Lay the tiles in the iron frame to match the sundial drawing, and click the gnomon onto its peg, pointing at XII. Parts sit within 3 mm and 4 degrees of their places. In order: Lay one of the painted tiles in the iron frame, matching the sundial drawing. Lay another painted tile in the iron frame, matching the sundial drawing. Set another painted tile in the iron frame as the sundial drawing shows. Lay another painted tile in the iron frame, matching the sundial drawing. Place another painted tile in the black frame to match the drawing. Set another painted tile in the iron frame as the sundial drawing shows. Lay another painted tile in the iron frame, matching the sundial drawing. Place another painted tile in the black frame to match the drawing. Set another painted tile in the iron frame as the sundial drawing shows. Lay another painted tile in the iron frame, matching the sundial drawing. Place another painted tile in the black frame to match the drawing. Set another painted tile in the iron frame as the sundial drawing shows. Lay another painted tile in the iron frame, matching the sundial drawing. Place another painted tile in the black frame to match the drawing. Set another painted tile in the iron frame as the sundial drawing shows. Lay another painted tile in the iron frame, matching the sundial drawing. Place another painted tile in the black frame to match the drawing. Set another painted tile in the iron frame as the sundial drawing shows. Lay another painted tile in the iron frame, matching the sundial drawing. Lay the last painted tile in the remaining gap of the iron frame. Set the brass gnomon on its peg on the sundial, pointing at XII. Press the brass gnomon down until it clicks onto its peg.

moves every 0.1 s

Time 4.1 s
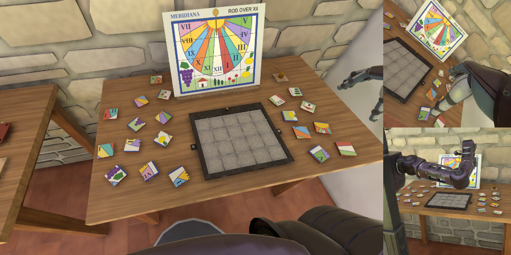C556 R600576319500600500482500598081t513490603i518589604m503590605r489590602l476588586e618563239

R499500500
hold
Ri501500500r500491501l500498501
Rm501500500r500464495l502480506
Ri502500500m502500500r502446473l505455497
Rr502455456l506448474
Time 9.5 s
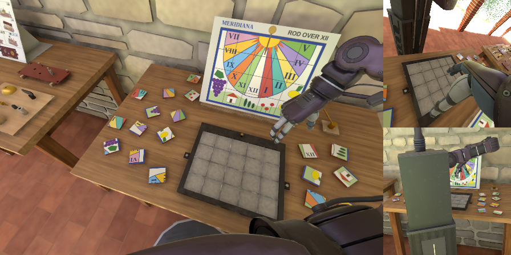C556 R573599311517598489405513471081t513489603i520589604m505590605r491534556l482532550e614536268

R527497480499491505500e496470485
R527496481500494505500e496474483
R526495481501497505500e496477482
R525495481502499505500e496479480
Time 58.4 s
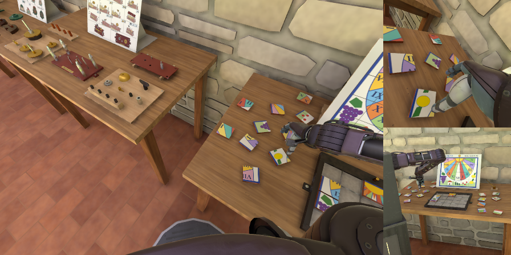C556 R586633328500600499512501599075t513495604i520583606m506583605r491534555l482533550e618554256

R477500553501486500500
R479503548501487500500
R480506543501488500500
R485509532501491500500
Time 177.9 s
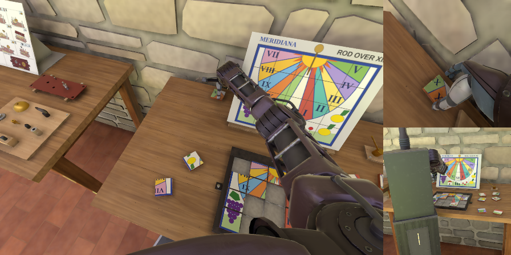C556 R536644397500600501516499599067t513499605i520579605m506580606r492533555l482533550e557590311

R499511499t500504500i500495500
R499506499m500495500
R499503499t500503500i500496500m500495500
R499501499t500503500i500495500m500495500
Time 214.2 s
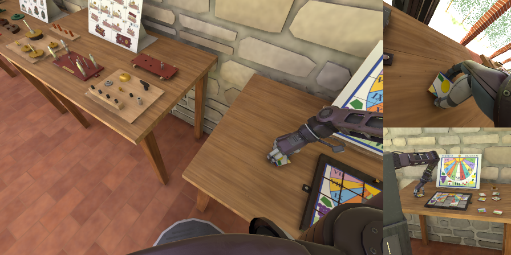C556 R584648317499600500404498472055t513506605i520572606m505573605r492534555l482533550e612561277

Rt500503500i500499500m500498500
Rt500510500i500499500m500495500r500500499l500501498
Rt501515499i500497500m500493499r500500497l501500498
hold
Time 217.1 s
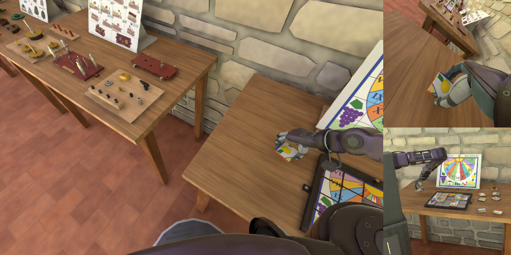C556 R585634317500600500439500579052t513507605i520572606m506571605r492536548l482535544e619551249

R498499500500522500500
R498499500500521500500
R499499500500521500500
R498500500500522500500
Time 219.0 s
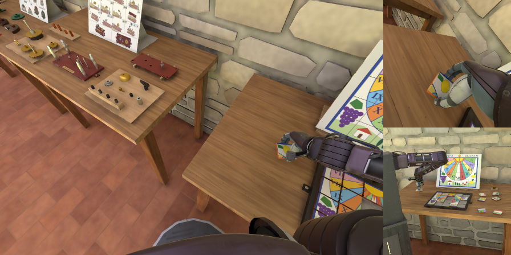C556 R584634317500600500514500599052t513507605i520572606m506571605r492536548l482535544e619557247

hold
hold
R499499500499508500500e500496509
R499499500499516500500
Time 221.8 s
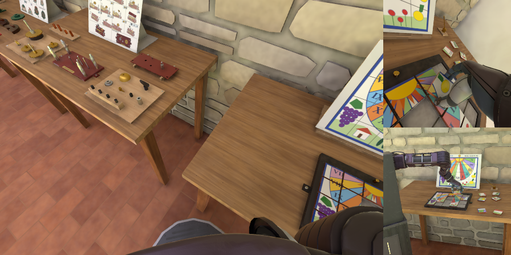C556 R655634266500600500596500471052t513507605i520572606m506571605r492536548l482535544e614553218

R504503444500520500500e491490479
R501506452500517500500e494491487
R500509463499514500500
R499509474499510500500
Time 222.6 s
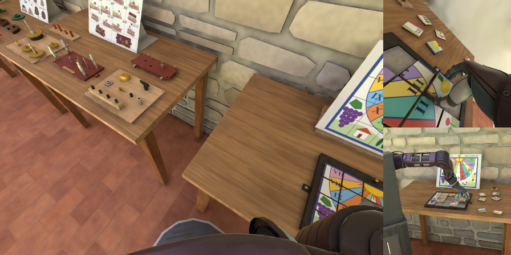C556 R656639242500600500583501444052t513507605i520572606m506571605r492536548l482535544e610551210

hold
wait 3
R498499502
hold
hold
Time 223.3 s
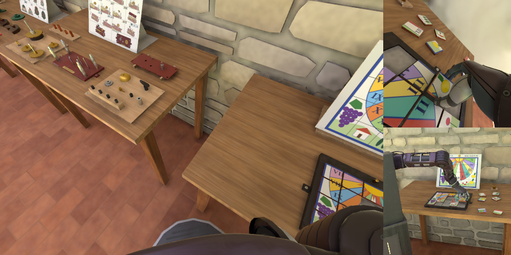C556 R656639242499600500583501444052t513507605i520572606m506571605r492536548l482535544e610551210

hold
R500503500501500502500
R500507499503500504500
R500509499503501505500
R499507499503501503500
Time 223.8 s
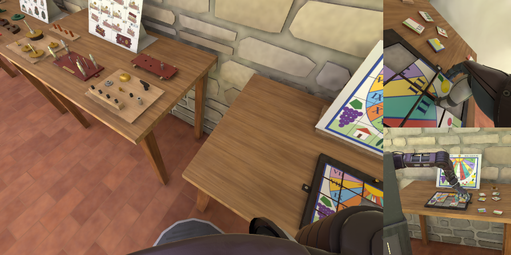C556 R656642242495600503583505444052t513507605i520572606m506571605r492536548l482535544e610552210

R499504501
R499502500
hold
hold
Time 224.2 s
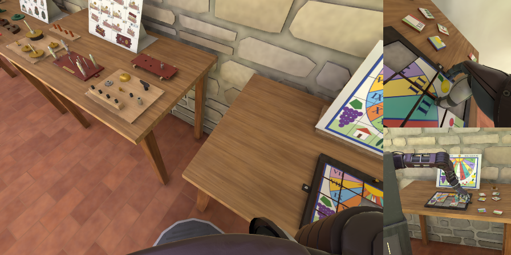C556 R656643242494600504582507444052t513507605i520572606m506571605r492536548l482535544e610553210

hold
R499499501500500501500t500504500i500498500m500498500
Rt500499500i500499500m500499500
Rt500498500i500502500m500502500
Rt500496500i500505500m500504500
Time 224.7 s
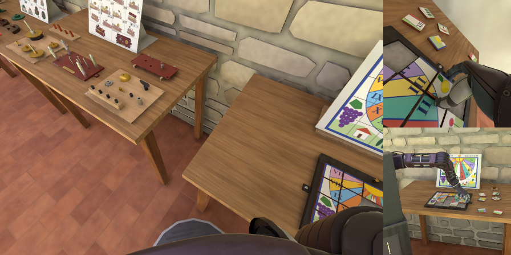C556 R656643242493600505582508444055t513505605i520572606m506572605r492536548l482535544e610553210

Rm500504500
Ri500503500m500504500r500500501l500500501
Rr500499504
Ri500501500l500498505
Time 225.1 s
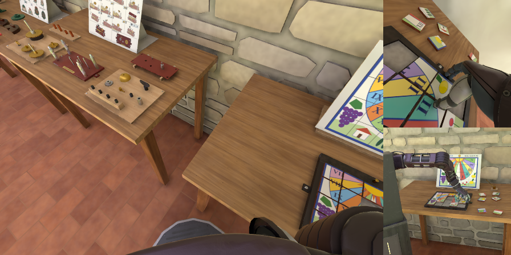C556 R656643242493600505582508444062t513502605i520576606m506576605r492535549l482535544e610553210

R498497501t500499500r500500503
R498492501r500499504
R498489500
R499489500l501500501
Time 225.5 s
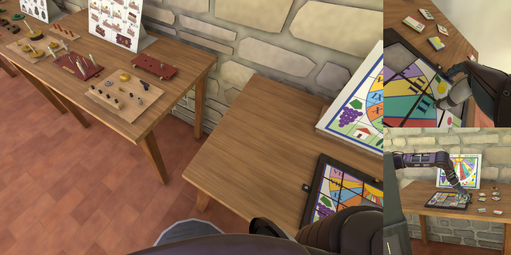C556 R656641242493600505582508444063t513501605i520577606m506577605r492534554l482533549e610551209

R499493500
Rr500500501
Rl500500501
R499499501
hold
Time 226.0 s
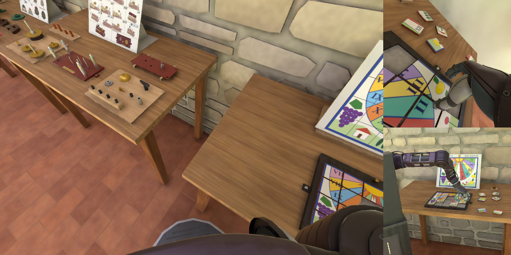C556 R656639241493600505582508444063t513501605i520577606m506577605r492534556l482533550e610550209

R499498502t500494500i500506500m500506500
R498496507499499499500
R496493515499498498500
R494490526498497497500
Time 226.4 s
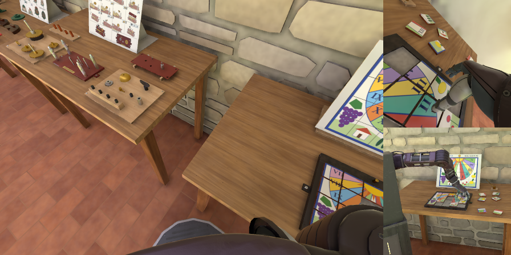C556 R656637245495600504583506445075t513495605i520583606m506583605r492534556l482533550e610550210

R493489536498497497500
R491490546498496497500e514493535
R490492553498495497500e516487548
R489495556498495497500e515487554
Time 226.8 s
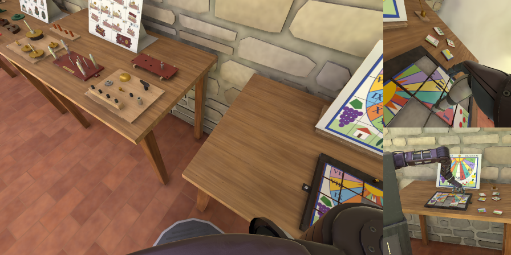C556 R653634260498600501586502449075t513495605i520583606m506583605r492534556l482533550e615547222

R489498555499495498500e511495550
R490499555499495499500e508501548
R490500554500495500500
R490500550500495500500
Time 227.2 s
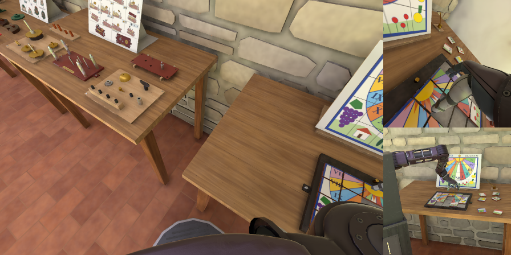C556 R650634282499600500589500455075t513495605i520583606m506583605r492534556l482533550e618546239

R491500545500495500500
R493499534
R495499524500498499500
R496499514
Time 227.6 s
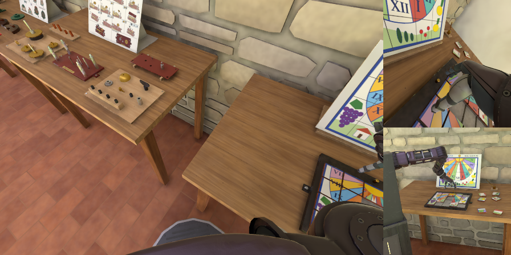C556 R648634295500600499591500459075t513495605i520583606m506583605r492534556l482533550e619550249

R498499508
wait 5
R499500499
hold
hold
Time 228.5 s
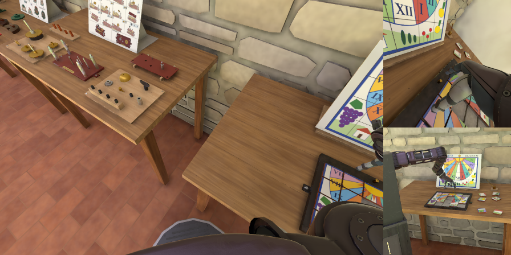C556 R647634296500600500591500459075t513495605i520583606m506583605r492534556l482533550e619551250

hold
B499497497
B498490486
B496480471
B493470456
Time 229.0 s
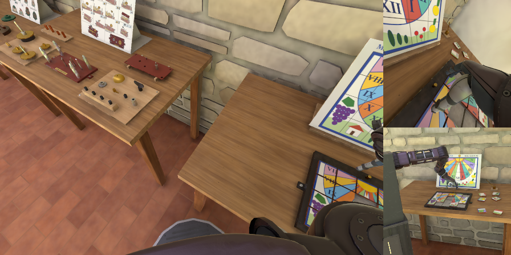C556 R648633296501600499591499459075t513495605i520583606m506583605r492534556l482533550e620551250

B490461444
B487453434
R500499498 B486448427
B485446423
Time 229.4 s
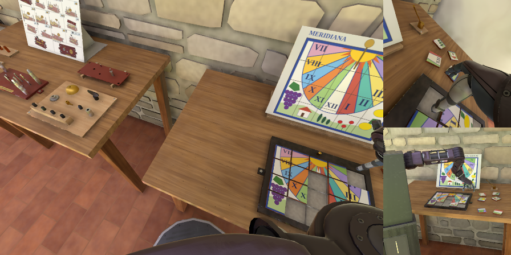C556 R648634296500600499591499459075t513495605i520583606m506583605r492534556l482533550e619551250

B485447424
B485449427
B487455435
B490462444
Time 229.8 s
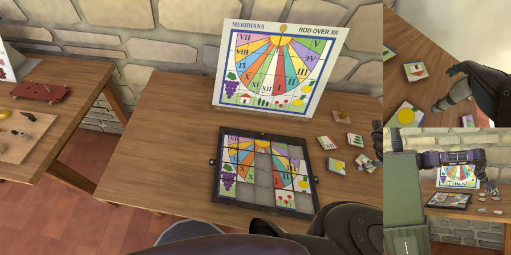C556 R647634296500600499591500459075t513495605i520583606m506583605r492534556l482533550e618551250

B493470457
B495480471
R497499502500499500500 B498491487
hold
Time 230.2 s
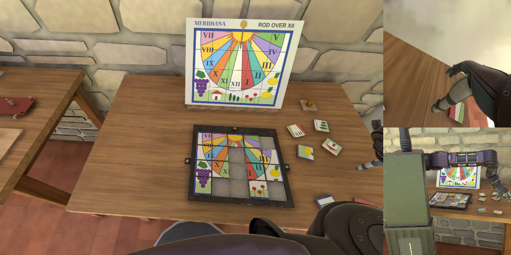C556 R647634296500600500591500459075t513495605i520583606m506583605r492534556l482533550e617551250

hold
hold
hold
hold
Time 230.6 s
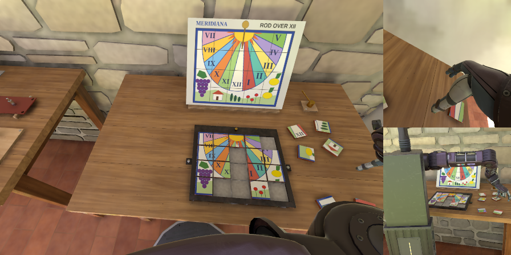C556 R648634296500600500592500460075t513495605i520583606m506583605r492534556l482533550e619551250

hold
hold
R497499506
R497499514500499500500
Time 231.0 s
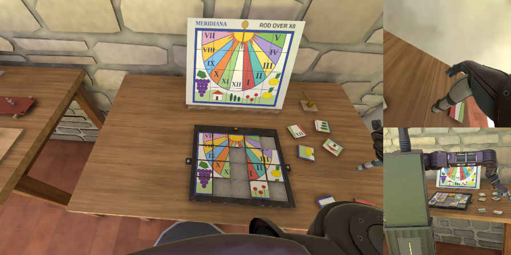C556 R647634296500600500592500460075t513495605i520583606m506583605r492534556l482533550e619551250

R495500527500497500500
R494500536500496500500
R491499546500496500500
R490499552500496499500
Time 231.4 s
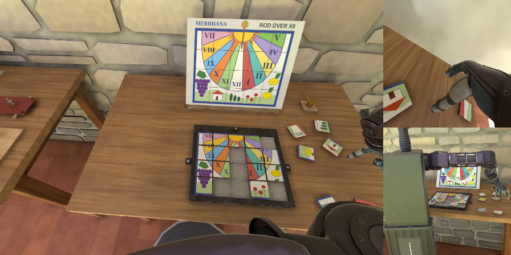C556 R646634309500600499593500464075t513495605i520583606m506583605r492534556l482533550e618554259

R489499556501495499500
R489500556501495499500
R490500555500495500500
R490501555500495500500
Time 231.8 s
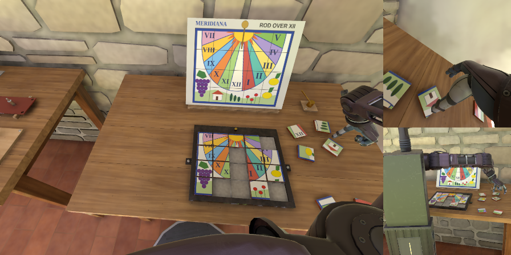C556 R642634330500600500595500470075t513495605i520583606m506583605r492534556l482533550e612560276

R490503550501495500500
R491506545501495499500e472512541
R494509534e473511534
R496509525501497499500e478513527
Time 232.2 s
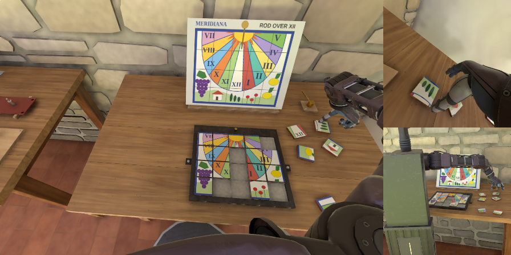C556 R639636347500600500597500475075t513495605i520583606m506583605r492534556l482533550e602566291

R497508513e486510515
R498505506e492508509
R499502501e496504505
R499501500
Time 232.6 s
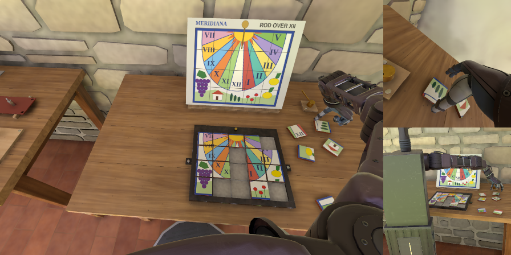C556 R639639351500600500597500477075t513495605i520583606m506583605r492534556l482533550e598568295

hold
hold
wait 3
R499498498
hold
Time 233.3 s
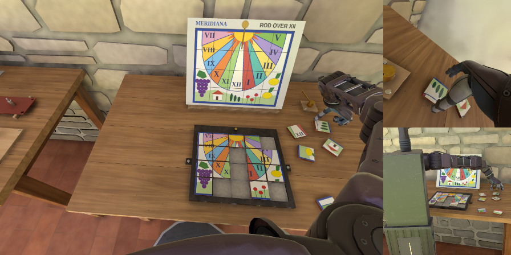C556 R639639351500600500597500477075t513495605i520583606m506583605r492534556l482533550e599569295

hold
hold
R499508499500500499500t500504500i500496500m500495500
R498516499
R498520498499500499500
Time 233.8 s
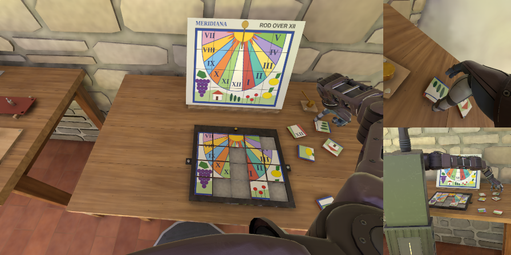C556 R639641351501600500597500476071t513497605i520581606m506581605r492534556l482533550e597570296

R498517498t500503500i500497500m500495500
R499512498t500503500i500497500m500495500
R498507499t500503500i500497500m500495500
R499503499t500503500i500497500m500495500
